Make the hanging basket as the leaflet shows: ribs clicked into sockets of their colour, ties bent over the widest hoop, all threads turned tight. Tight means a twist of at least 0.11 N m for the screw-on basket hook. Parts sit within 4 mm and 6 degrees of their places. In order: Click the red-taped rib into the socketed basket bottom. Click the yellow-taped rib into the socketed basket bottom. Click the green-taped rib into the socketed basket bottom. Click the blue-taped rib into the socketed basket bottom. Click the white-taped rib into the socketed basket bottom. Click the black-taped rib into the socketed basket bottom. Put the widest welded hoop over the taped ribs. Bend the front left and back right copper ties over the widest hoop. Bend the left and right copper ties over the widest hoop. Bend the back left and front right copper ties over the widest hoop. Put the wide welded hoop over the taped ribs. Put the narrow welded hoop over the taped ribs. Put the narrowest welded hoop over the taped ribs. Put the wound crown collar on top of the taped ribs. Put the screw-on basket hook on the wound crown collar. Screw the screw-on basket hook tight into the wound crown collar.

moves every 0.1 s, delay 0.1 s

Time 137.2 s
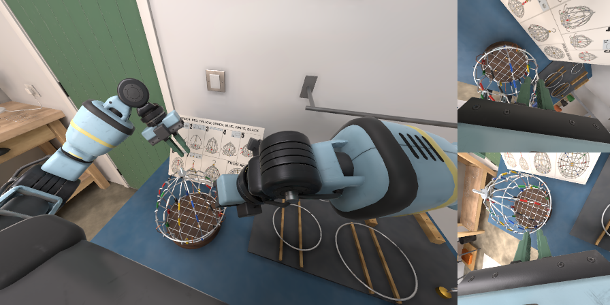C540 R499581304461587530591532527014e597537277 L466583350547588491586457528014e393573307 E518540

B499495498
R501500500 B498491497
B497486495
B496481493
B496477491
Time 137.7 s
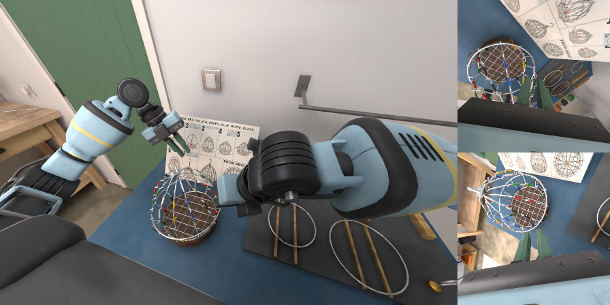C540 R499582304461587530591531527014e596537277 L466583350547588491586457528014e393573307 E518540

B495473490
B494470489
B493467487
B493465486
B493463486
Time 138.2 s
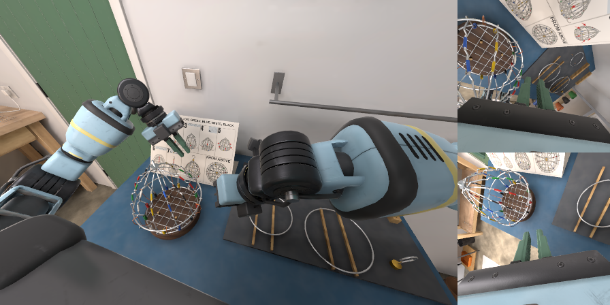C540 R499581305461587530591532527014e595537278 L466583350547588491586457528014e391573308 E518540

B492462486
B492462486
B492463486
B493464486
B493466487
